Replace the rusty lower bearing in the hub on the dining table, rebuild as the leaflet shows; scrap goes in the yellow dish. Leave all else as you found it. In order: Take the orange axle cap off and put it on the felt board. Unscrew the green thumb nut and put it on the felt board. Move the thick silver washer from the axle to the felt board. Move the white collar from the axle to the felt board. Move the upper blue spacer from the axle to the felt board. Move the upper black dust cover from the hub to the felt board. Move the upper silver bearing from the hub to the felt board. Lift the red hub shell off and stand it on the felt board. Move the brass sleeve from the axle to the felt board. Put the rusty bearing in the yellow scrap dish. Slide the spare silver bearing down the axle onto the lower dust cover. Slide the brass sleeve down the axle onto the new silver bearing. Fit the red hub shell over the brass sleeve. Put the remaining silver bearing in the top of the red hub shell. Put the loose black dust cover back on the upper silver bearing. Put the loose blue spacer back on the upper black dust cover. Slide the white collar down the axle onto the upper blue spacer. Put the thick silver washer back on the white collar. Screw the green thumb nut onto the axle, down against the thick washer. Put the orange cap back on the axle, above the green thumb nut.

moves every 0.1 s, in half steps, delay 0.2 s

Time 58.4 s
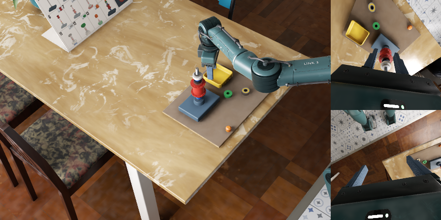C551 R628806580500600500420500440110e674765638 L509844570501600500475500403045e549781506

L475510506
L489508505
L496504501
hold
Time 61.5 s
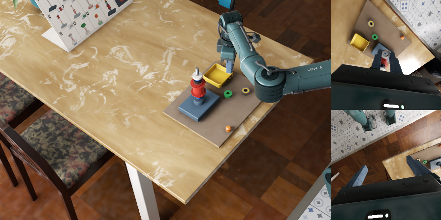C551 R628806580500600500420500440110e674765638 L529836565499600500474500403022e550778492

L526602496
L516604498
L510604499e502530522
L506604499
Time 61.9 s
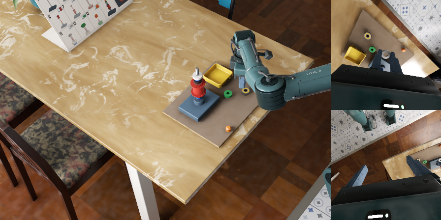C551 R628806580500600500420500440110e674765638 L539857563500600500474500403022e550784490

L502600500
L502588500
L502570500
L500546500
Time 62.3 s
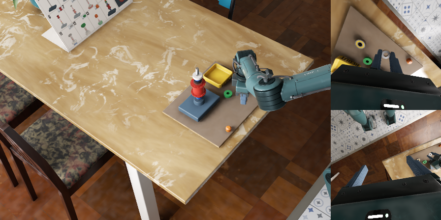C551 R628806580500600500420500440110e674765638 L540879563500600500474500403022e551792496

L500524500
L500508500
hold
hold
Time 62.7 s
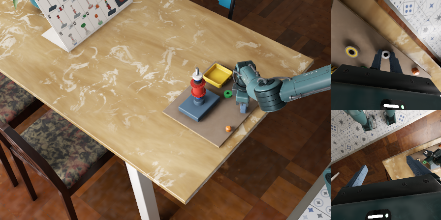C551 R628806580500600500420500440110e674765638 L540890563500600501475501403022e552797499

L500504500500500500532
hold
hold
hold
hold
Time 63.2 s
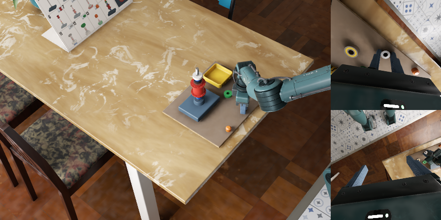C551 R628806580500600500420500440110e674765638 L540890562500600500475500403032e552797499

hold
L500490502
L499468502
L492440502
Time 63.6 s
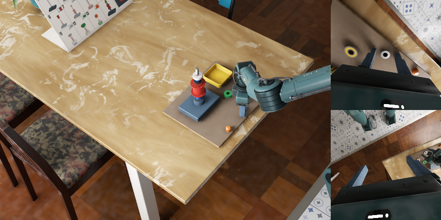C551 R628806580500600500420500440110e674765638 L540890563500600501475501403054e552797499

L486418502
L478406502e491456482
L470402504
L460402506
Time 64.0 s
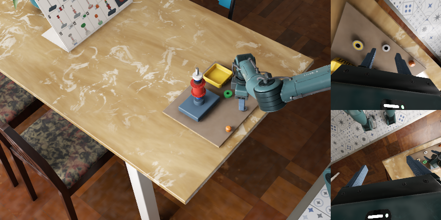C551 R628806580500600500420500440110e674765638 L539879563500600501475501403054e551792495

L452406506
L440416509
L424430511
L413450516
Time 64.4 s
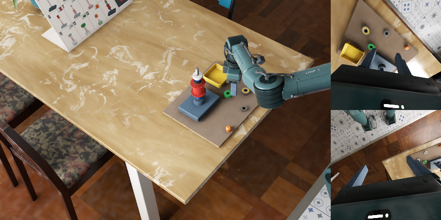C551 R628806580500600500420500440110e674765638 L530857564500600501474501403054e550784493

L404472518
L405490518
L420502518
L440510515
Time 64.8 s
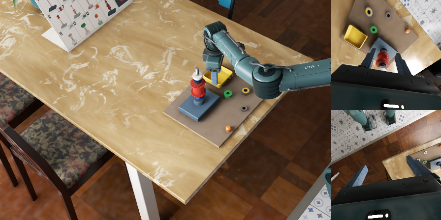C551 R628806580500600500420500440110e674765638 L512846567500600501474501403054e549782502

L461512510
L481510505
L492506502
hold
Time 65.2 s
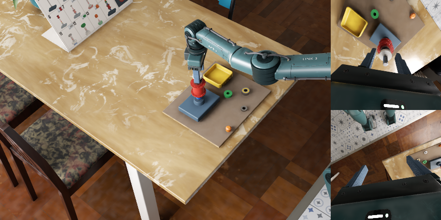C551 R628806580500600500420500440110e674765638 L499847570501600501474501403054e550783515

L500502500
hold
hold
hold
hold
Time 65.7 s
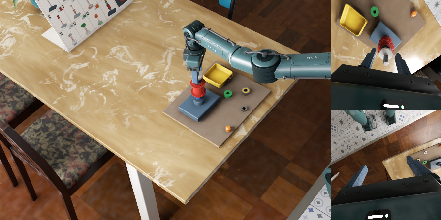C551 R628806580500600500420500440110e674765638 L498848570500600501474501403054e550784516

L500500500500500500460
L500500500500500500460
L500500500500500500460
L500500500500500500460
L500500500500500500465
hold
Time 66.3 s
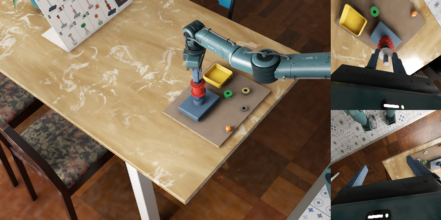C551 R628806580500600500420500440110e674765638 L498848570500600501474501403034e550784516

L500494500
L500486500
L500470500e497482497
L500454500e498474492
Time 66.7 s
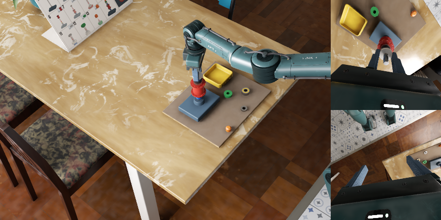C551 R628806580500600500420500440110e674765638 L498847570500600501474501403033e550784516

L500446500e498474492
L500450498e499480494
L503458489e498484482
L510468475e495484462
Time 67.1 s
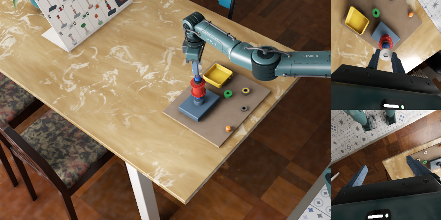C551 R628806580500600500420500440110e674765638 L498837570500600501474501403033e549779515

L517480452
L527490429
L534500413
L536512404
